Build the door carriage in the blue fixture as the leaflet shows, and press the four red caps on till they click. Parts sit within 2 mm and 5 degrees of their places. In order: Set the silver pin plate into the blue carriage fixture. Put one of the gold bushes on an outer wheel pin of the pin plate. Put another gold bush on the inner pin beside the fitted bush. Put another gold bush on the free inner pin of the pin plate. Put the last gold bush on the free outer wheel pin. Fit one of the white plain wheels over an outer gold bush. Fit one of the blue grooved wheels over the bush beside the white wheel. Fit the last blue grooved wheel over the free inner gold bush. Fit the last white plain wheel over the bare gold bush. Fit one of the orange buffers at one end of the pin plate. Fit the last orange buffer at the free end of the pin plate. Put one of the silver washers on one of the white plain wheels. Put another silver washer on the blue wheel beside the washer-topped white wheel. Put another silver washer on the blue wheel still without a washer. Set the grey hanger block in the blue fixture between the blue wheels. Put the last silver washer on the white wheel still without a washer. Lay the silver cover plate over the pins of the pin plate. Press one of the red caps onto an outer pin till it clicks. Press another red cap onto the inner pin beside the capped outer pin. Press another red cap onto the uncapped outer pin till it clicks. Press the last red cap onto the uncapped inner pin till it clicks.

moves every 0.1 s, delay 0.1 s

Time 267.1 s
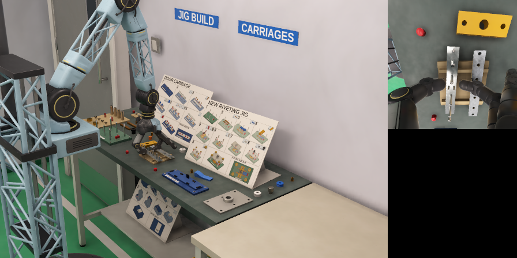C521 R446748806500600500583500555028t500473657i530621661m500524660r470621661e426566787

Rm500499500
Rt500501500
R499500501
R497502502t500501500
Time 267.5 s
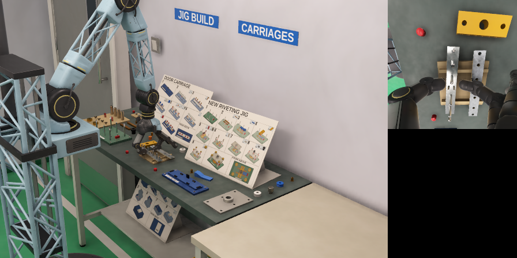C521 R446748806500600500583500555027t500474658i530624657m500524660r470624657e426566787

R496503503t500501500m500499500
R497503503
Rt500501500
R499500501
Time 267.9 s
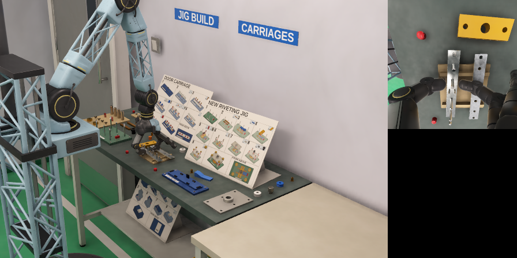C521 R445749807500600500583500555025t500475658i530624657m500523660r470624657e425566789

hold
R500500500
hold
hold
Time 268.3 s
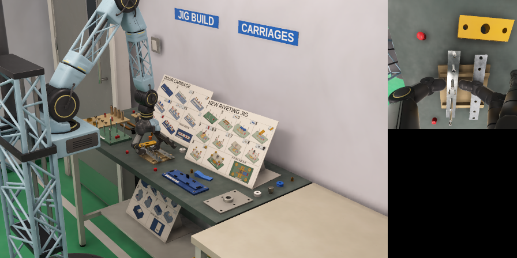C521 R445749807500600500583500555025t500475658i530624657m500523660r470624657e425566789

hold
Rt500503500m500497500
Rt500504500m500495500
Rt500504500m500495500
Rt500504500m500495500
Rt500503500m500495500
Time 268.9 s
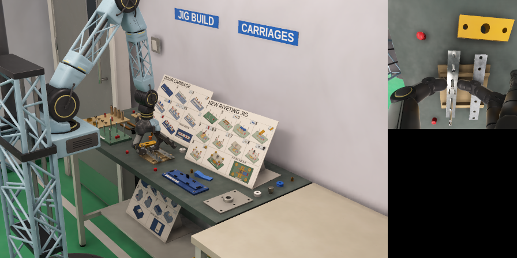C521 R445749807500600500583500555016t500479658i530624657m500518660r470624657e425566789

Rt500501499m500496498
Rt500506496i500495504m500487493r500495504
Rt500512492i500493506m500480487r500493506
Rt500514492i500492506m500477486r500492506
Rt500515491i500492506m500476485r500492506
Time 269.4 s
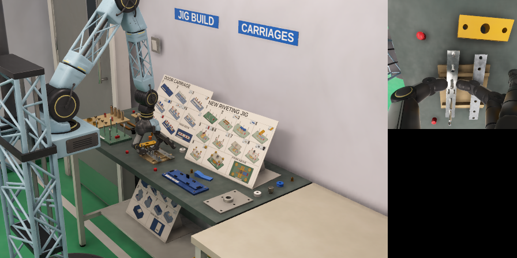C521 R445749807500600500583500555016t500479658i530619661m500518660r470619661e425566789

Ri500492506r500492506
Ri500492505r500492505
Ri500492505r500492505
Ri500492505r500492505
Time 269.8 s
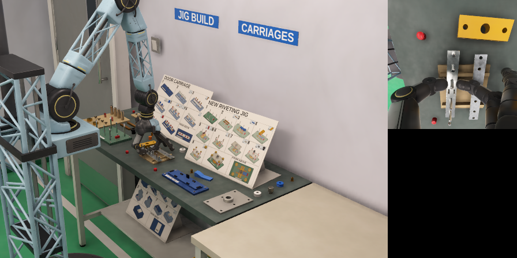C521 R445749807500600500583500555016t500479658i530609668m500518660r470609668e425566789

Ri500492505r500492505
Ri500492504r500492504
Ri500491504r500491504
R500495500
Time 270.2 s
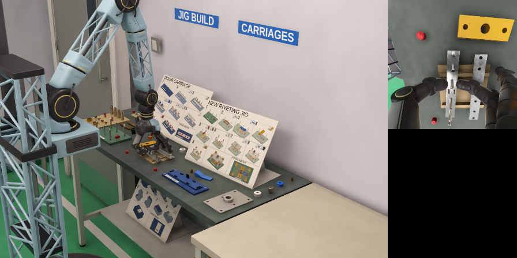C521 R445749807500600500583500555016t500479658i530600674m500518660r470600674e425566789

R500487500
R502480496500505500500
R507478488500515500500
R515481477500528500500
